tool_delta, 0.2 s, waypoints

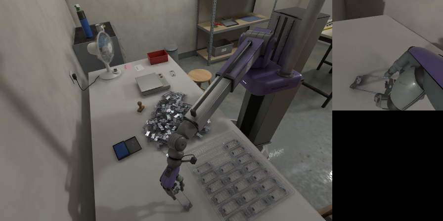R -17 769 292, 27 93 -26, -70 0 -71, 17, tips 15 19 122, 15 68 123, 7 33 77, -8 30 70, -17 30 62. Base. Camera 819, -6 68 73, 100 9 0

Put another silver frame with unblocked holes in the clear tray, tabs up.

R481501512500439500486t500506500i500495500m500500499r500500499l500500500 B500501500
